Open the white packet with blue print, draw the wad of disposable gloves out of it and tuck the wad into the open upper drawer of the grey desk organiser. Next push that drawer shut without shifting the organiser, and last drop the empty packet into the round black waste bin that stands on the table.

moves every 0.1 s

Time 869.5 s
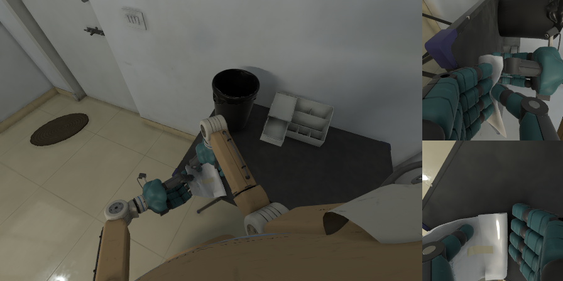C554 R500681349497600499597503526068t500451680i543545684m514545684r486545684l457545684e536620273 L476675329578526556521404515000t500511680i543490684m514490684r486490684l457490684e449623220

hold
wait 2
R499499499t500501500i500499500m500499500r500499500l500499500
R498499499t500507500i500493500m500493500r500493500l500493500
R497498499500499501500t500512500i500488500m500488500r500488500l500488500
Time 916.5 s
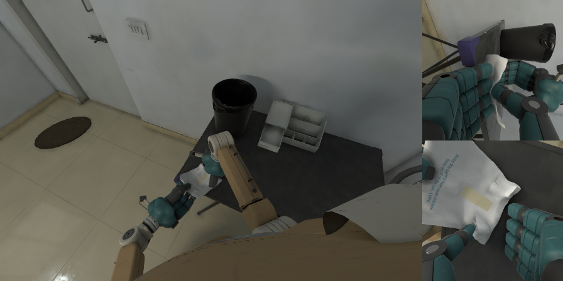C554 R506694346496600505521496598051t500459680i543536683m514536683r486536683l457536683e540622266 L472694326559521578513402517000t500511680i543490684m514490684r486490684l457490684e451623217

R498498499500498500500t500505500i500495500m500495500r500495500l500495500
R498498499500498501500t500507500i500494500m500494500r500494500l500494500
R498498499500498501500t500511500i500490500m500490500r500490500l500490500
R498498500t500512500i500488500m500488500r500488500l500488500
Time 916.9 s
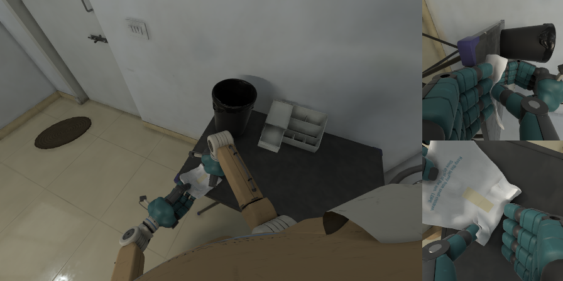C554 R506694346496600505518496598038t500465680i543529683m514529683r486529683l457529683e540621266 L472693326559521578513402517000t500511680i543490684m514490684r486490684l457490684e451623217

R498498499500499500500t500512500i500490500m500490500r500490500l500490500
R499498498499499500500t500511500i500495500m500495500r500495500l500495500
R500498497499499501500t500505500i500497500m500497500r500497500l500497500
R500498496500499501500t500505500
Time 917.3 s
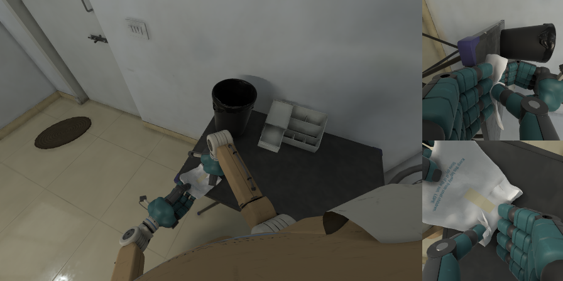C554 R505694346495600504516497599018t500475680i543519683m514519683r486519683l457519683e540621267 L472694326559521578513402517000t500511680i543490684m514490684r486490684l457490684e451623217

R500499496500499500500t500503499i500498500m500498500r500498500l500498500
R499499496t500502500i500499500m500499500r500499500l500499500
R499498497499499500500t500503499i500499500m500499500r500499500l500499500
R499498497t500507498i500497499m500497499r500497499l500497499
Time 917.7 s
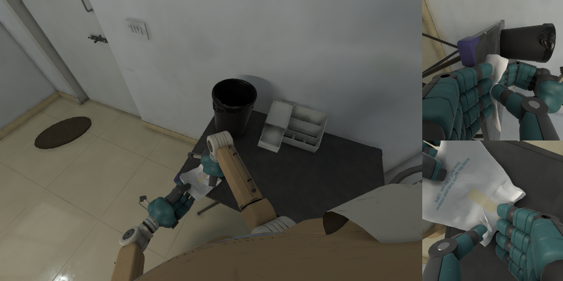C554 R505694344495600503515498599014t500478680i543518683m514518683r486518683l457518683e540621266 L472693326559521578513402517000t500511680i543490684m514490684r486490684l457490684e451623217

R500498497500499501500t500501500i500501500m500501500r500501500l500501500
R500498496t500501500i500498500m500498500r500498500l500498500
R500498497500499500500t500502501i500496500m500496500r500496500l500496500
R499498497499499500500t500503501
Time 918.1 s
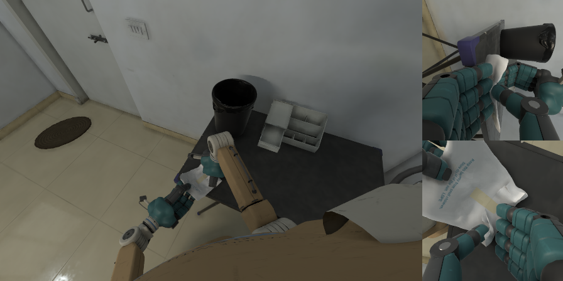C554 R504693343494600503514498599010t500480680i543516683m514516683r486516683l457516683e540622265 L472693326559521578513402517000t500511680i543490684m514490684r486490684l457490684e451623217

R499499497i500496500m500496500r500496500l500496500
R500499497t500504500i500496500m500496500r500496500l500496500
R500500497t500505500i500496500m500496500r500496500l500496500
R500499497t500505500i500496500m500496500r500496500l500496500
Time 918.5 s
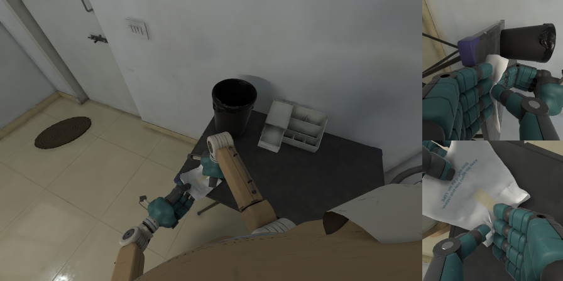C554 R504694342494600502513499599001t500484680i543511683m514511683r486511683l457511683e539622265 L472694326559521578513402517000t500511680i543490684m514490684r486490684l457490684e451623217

R500499497t500505500i500496500m500496500r500496500l500496500
R500499497t500505500i500496500m500496500r500496500l500496500
R500500497t500505500i500496500m500496500r500496500l500496500
R500500497499500500500t500501500i500495500m500495500r500495500l500495500
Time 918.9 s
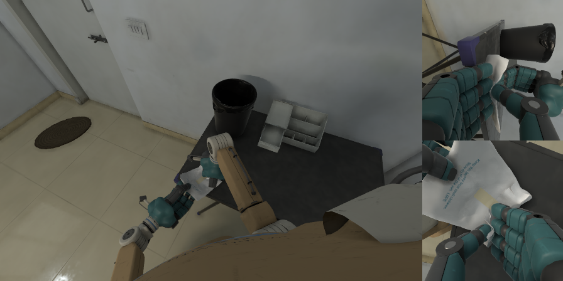C554 R504694342494600502513499599000t500486681i543508684m514508684r486508684l457508684e539622264 L472693326559521578513402517000t500511680i543490684m514490684r486490684l457490684e451623217

R500499497t500511495i500495498m500495498r500495498l500495498
Rt500522489i500491496m500491496r500491496l500491496
Rt500530484i500488494m500488494r500488494l500488494
hold
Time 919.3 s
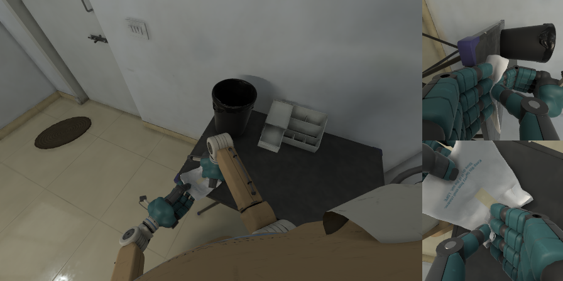C554 R504694341494600501513500599000t500487681i543506684m514506684r486506684l457506684e539622264 L472693326559521578513402517000t500511680i543490684m514490684r486490684l457490684e451623217

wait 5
R501498500
R502496500
R502495500
R502495500
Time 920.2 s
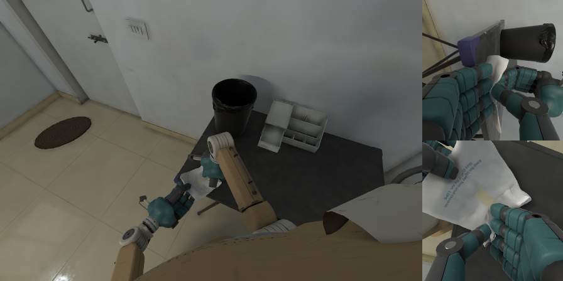C554 R505693341494600501513500599000t500487681i543506684m514506684r486506684l457506684e539622264 L472693326559521578513402517000t500511680i543490684m514490684r486490684l457490684e451623217

R502495500
R502494500
R502495500
R502495500
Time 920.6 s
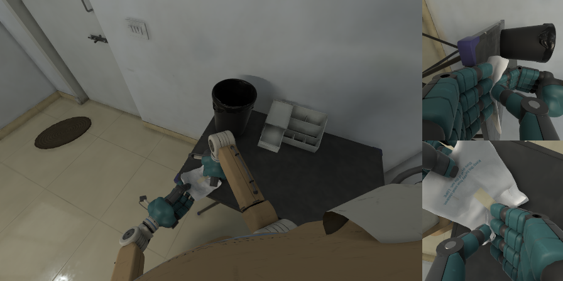C554 R505691342494600501513500599000t500487681i543506684m514506684r486506684l457506684e540622264 L472693326559521578513402517000t500511680i543490684m514490684r486490684l457490684e451623217

R503495501
R503496501
R503497501
R503497501
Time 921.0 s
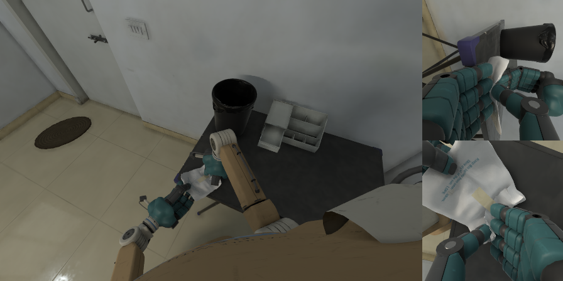C554 R507690343494600501513500599000t500487681i543506684m514506684r486506684l457506684e541622265 L472693326559521578513402517000t500511680i543490684m514490684r486490684l457490684e451623217

R503497501
R503497501
R503497501
R504497501
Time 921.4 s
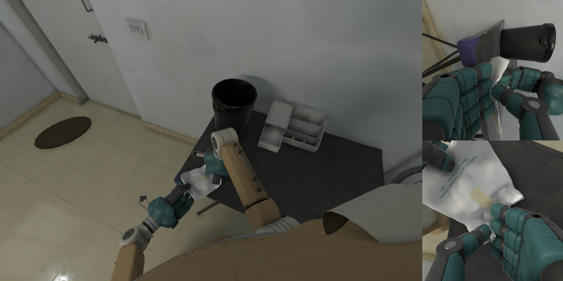C554 R508690343494600501513500599000t500487681i543506684m514506684r486506684l457506684e542622266 L472693326559521578513402517000t500511680i543490684m514490684r486490684l457490684e451623217

R504497501
R503497501
R503497501
R503497501
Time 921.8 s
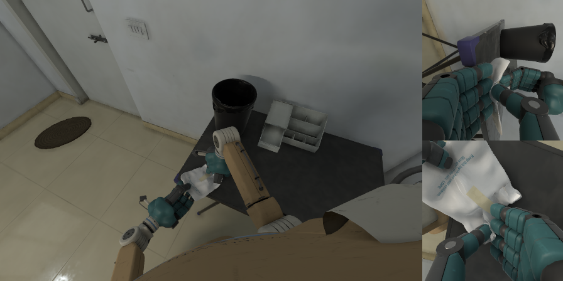C554 R509689344494600501513500599000t500487681i543506684m514506684r486506684l457506684e544622266 L472693326559521578513402517000t500511680i543490684m514490684r486490684l457490684e451623217

R504497501
R504497501
R504497501
R504497501
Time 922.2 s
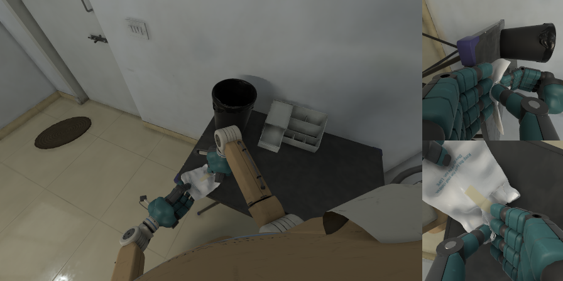C554 R510689345494600500513500599000t500487681i543506684m514506684r486506684l457506684e545622267 L472693327559521578513402517000t500511680i543490684m514490684r486490684l457490684e451623217

R504497502
R504497502
R504497501
R504497501
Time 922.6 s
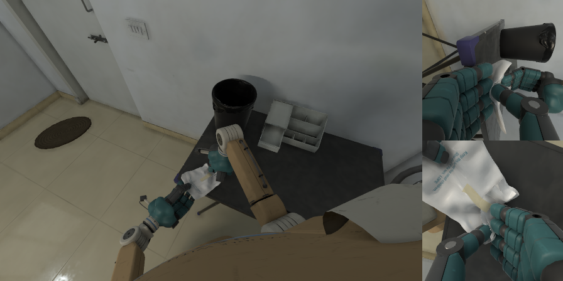C554 R512688345494600500513501599000t500487681i543506684m514506684r486506684l457506684e546622268 L473693327559521578513402517000t500511680i543490684m514490684r486490684l457490684e451623217

R505497502
R505497502
R505497502
R505497502
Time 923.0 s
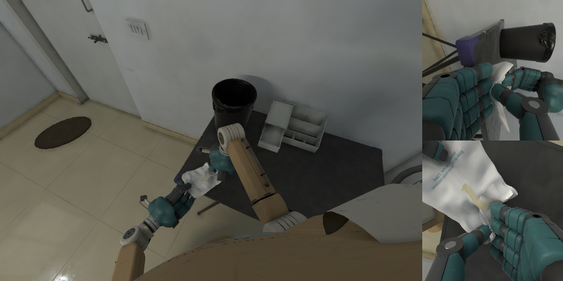C554 R513688346493600500513501599000t500487681i543506684m514506684r486506684l457506684e547622269 L473693327559521578513402517000t500511680i543490684m514490684r486490684l457490684e451623217

R506497502
R500499499500500500500 L500498499500500500500
hold
hold
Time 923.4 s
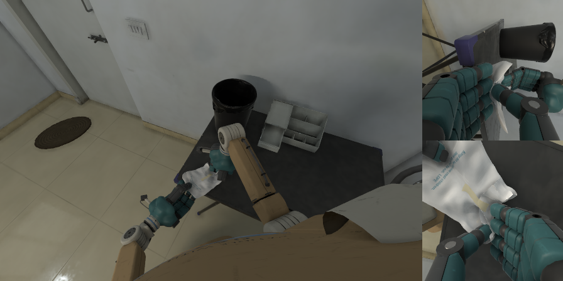C554 R513688346493600500513501599000t500487681i543506684m514506684r486506684l457506684e548622269 L473693327559521578513402517000t500511680i543490684m514490684r486490684l457490684e451623217

hold
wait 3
R500498499501500499500
R501499499
R502499500
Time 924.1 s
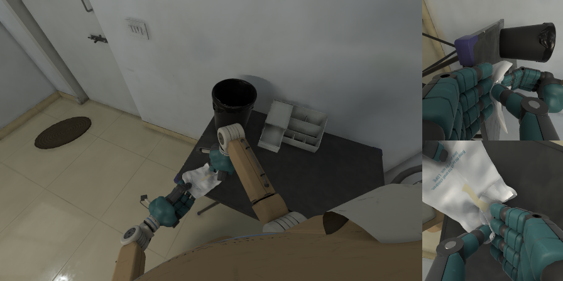C554 R513688346494600501513500599000t500487681i543506684m514506684r486506684l457506684e547622268 L473693327559521578513402517000t500511680i543490684m514490684r486490684l457490684e451623217

R503498501
R504498501
R504498501
R504498501
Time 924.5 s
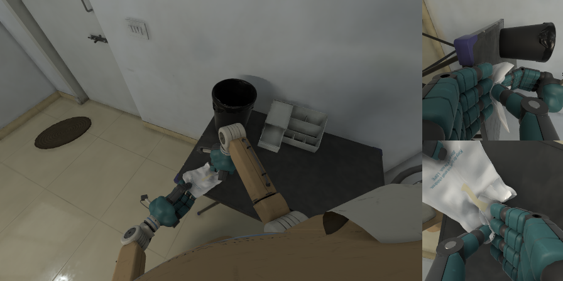C554 R514688347493600500513500599000t500487681i543506684m514506684r486506684l457506684e548622269 L473693327559521578513402516000t500511680i543490684m514490684r486490684l457490684e451623218

R504498501
R505498501
R505498501
R505498501
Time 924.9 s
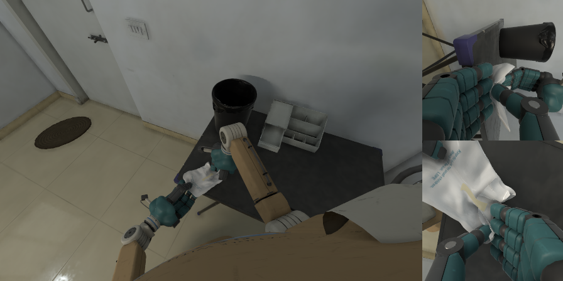C554 R514688347493600500513501599000t500487681i543506684m514506684r486506684l457506684e549622269 L474693327559521578513402516000t500511680i543490684m514490684r486490684l457490684e452623218

R506498502
R506498502
R506498502
R506498501
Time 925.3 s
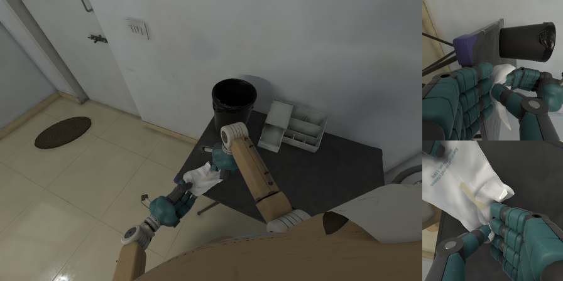C554 R515687347493600500514501599000t500487681i543506684m514506684r486506684l457506684e550622270 L474693327560521578513402516000t500511680i543490684m514490684r486490684l457490684e452623218

R506498501
R506498501
R506498502
R507498502
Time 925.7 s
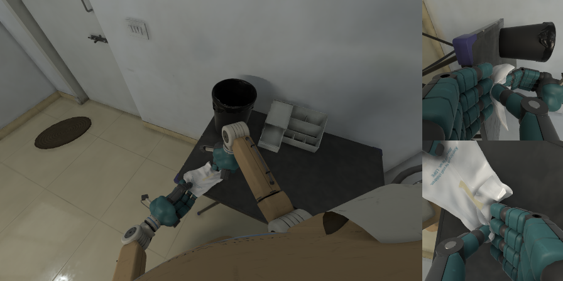C554 R516687348493600500514501599000t500487681i543506684m514506684r486506684l457506684e551622270 L474693327560521578513402516000t500511680i543490684m514490684r486490684l457490684e452623218

R507498502
R507498502
R499499499501500499500 L500498499500500500500
R499499498
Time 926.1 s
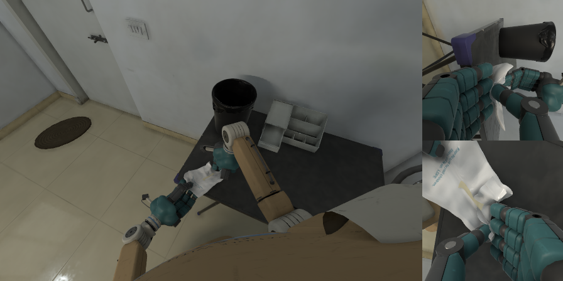C554 R516687348493600501514500599000t500487681i543506684m514506684r486506684l457506684e551622270 L475693328560521578513402516000t500511680i543490684m514490684r486490684l457490684e452623218

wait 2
L498499498
hold
R499499499500500500500
R495499498499500501500 L498498499
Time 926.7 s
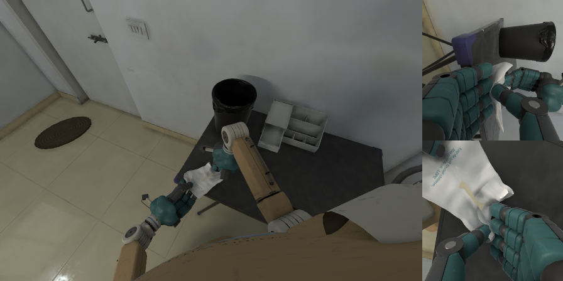C554 R516687347493600500514501599000t500487681i543506684m514506684r486506684l457506684e550622270 L474693328560521578513402516000t500511680i543490684m514490684r486490684l457490684e452623218

R492499497498499502500 L498497499
R490499496498499503500
R490499496498500503500 L500497499
R490499496498500503500 L500497500
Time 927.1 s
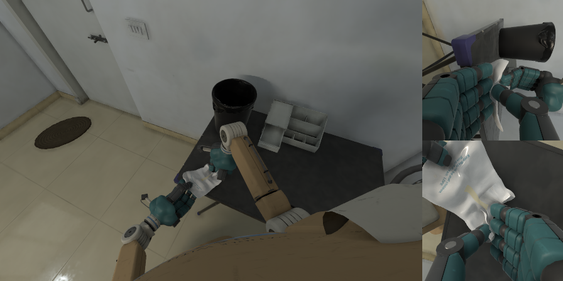C554 R512688346489599497513504599000t500487681i543506684m514506684r486506684l457506684e550622271 L474692328560521578513402517000t500511680i543490684m514490684r486490684l457490684e452623218

R490499497498499503500 L498497500
R491500498498499503500 L495497501
R491499499498500503500 L492498502
R491499500498500503500 L491498502
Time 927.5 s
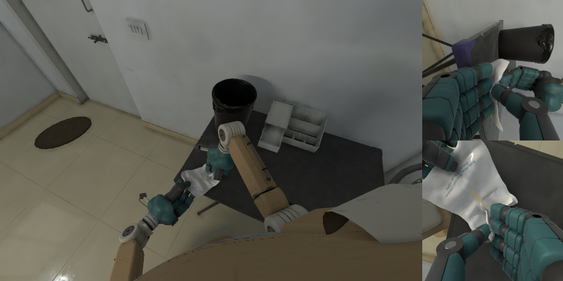C554 R508688346485599494512508599000t500487681i543506684m514506684r486507684l457506684e549622273 L471692329560521578513402516000t500511680i543490684m514490684r486490684l457490684e451623218

R491500500498499504500 L490498501
R492500500 L491498501
R492500500499500503500 L492498501
R491499501499500503500 L491498502
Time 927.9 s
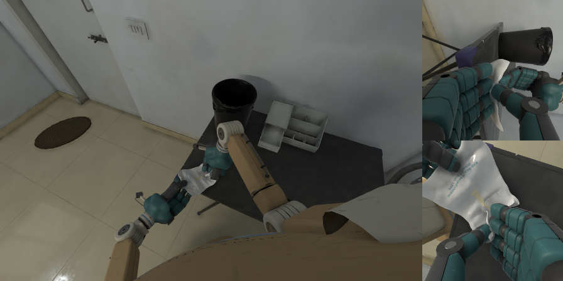C554 R504689346480598491511511599000t500487681i543506684m514506684r486507684l457506684e548621275 L468692329560521578513402516000t500511680i543490684m514490684r486490684l457490684e448623219

R492499501498500503500 L491498502
R492500500498500503500 L491498502
R492500500499499503500 L491498501
R492499500499499503500 L491497501
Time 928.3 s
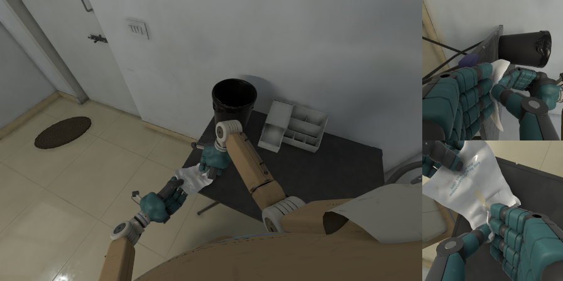C554 R500689347476597489510514599000t500487681i543506684m514506684r486507684l457506684e548621277 L464692330560521578513402516000t500511680i543490684m514490684r486490684l457490684e445623220

R492499500499500503500 L493498501
R492500501499500503500
R494500501499500503500
R497499500
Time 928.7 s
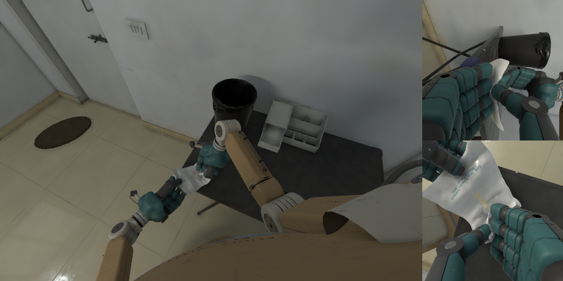C554 R497690348473595487509516598000t500487681i543506684m514507684r486507684l457506684e548620280 L462692331560521578513402516000t500511680i543490684m514490684r486490684l457490684e443623221

hold
hold
L500497499
R500497499e499503504 Le500504499
Re499508503 Le502509496
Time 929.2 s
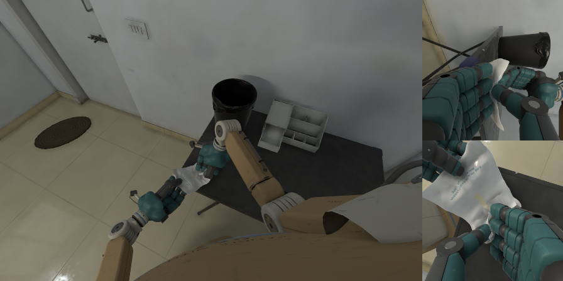C554 R497690348472595487509516598000t500487681i543506684m514506684r486507684l457506684e548620280 L462691331560521578513402516000t500511680i543490684m514490684r486490684l457490684e444624220

Re499512503 Le504513493
Re499515504 Le505516492
Re499517504 Le505518492
Re499518505 Le505519492
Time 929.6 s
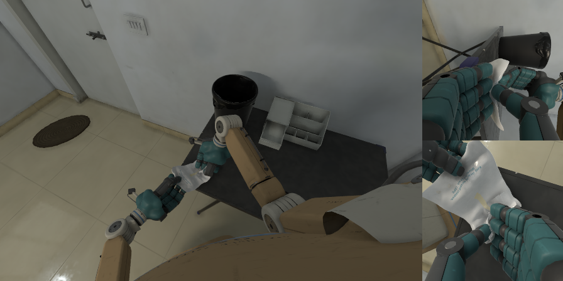C554 R497683348472595487509516598000t500487681i543506684m514507684r486507684l457506684e548620279 L462685331560521577513402517000t500511680i543490684m514490684r486490684l457490684e447623216

Re499517505 Le505518493
R500499499e499516505 Le504517494
Re499513505 L500498499e503515496
R500499499e499510505 Le501511498
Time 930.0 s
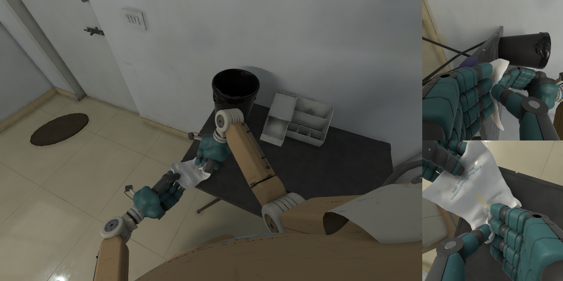C554 R497675347472595488509516598000t500487681i543506684m514507684r486507684l457506684e548620280 L462677331559521578513402517000t500511680i543490684m514490684r486490684l457490684e449623212

R500499499e499506505 L500499499
hold
hold
hold
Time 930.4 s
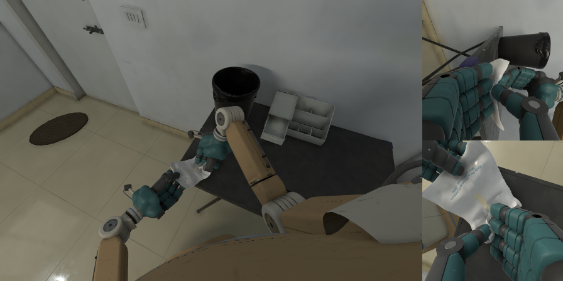C554 R497674347472595487509516598000t500487681i543506684m514507684r486507684l457506684e548620280 L462675331559521578513402517000t500511680i543490684m514490684r486490684l457490684e450623211

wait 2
Lt500476487i500511495m500511495r500511495l500511495
Lt500489493i500502497m500503497r500503497l500502497
Lt500509499i500490499m500490499r500490499l500489499
Lt500520501i500485500m500485500r500485500l500485500
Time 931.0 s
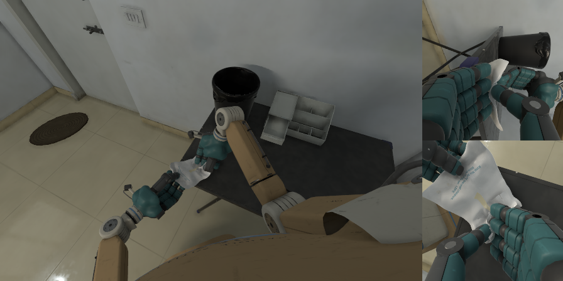C554 R497674347472595487509516598000t500487681i543506684m514507684r486507684l457506684e548620280 L462675331560521578513402516001t500512678i543485683m514485683r486485683l457485683e450623211

Lt500523502i500485501m500483501r500483501l500485501
Lt500517502m500489501r500489501
Lm500495500r500495500
Lt500504500
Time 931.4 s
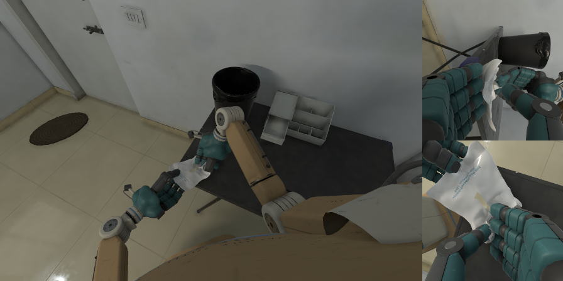C554 R497674347473595487509516598000t500487681i543506684m514507684r486507684l457506684e548620280 L462675331560521578513402516033t500531681i543472684m514472684r486472684l457472684e450623211

hold
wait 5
L499498498t500503500i500496500m500496500r500496500l500496500
L495498493t500509500i500490500m500490500r500490500l500490500
L492498488t500514500i500486500m500486500r500486500l500486500
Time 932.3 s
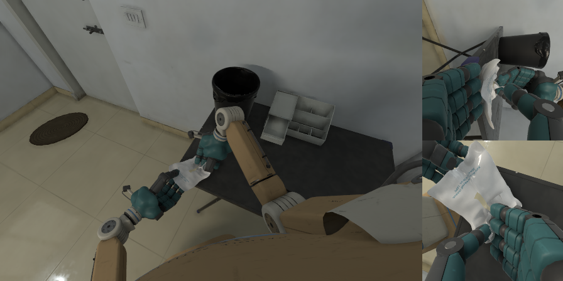C554 R497674347472595487509516598000t500487681i543506684m514507684r486507684l457506684e548620280 L461675329560521578513402517044t500536681i543466684m514466684r486466684l457466684e449623210

L490498485t500518500i500483500m500483500r500483500l500483500
L490498486t500520500i500482500m500482500r500482500l500482500
L492498488499501499500t500521500i500481500m500481500r500481500l500481500
L495498490498501498500t500521500i500481500m500481500r500481500l500481500
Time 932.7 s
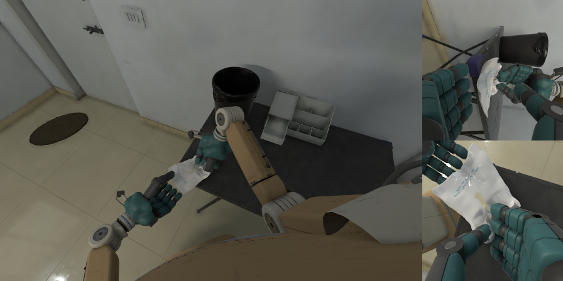C554 R497674348472595487509516598000t500487681i543506684m514506684r486507684l457506684e548620280 L457675324560521577512402518085t500556681i543445684m514445684r486445684l457445684e447623206

L496497492497501497500t500522500i500481500m500481500r500481500l500481500
L497496492495502496500t500522500i500481500m500481500r500481500l500481500
L498495492493504494500t500521500i500484500m500484500r500484500l500484500
L500495492491505492500t500519499i500482499m500482499r500482499l500482499
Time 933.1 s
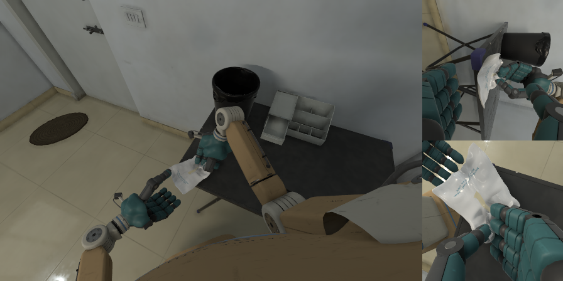C554 R497674348472595487509516598000t500487681i543506684m514506684r486507684l457506684e548620280 L456674321565524572506404526130t500579681i543423684m514423684r486423684l457423684e445623204

L501494494490505491500t500518500i500486500m500486500r500486500l500486500
L501494494490504492500t500511501
L501494495491504493500t500506501i500494500m500494500r500494500l500494500
L502494495491504493500t500506499i500495500m500495500r500495500l500495500
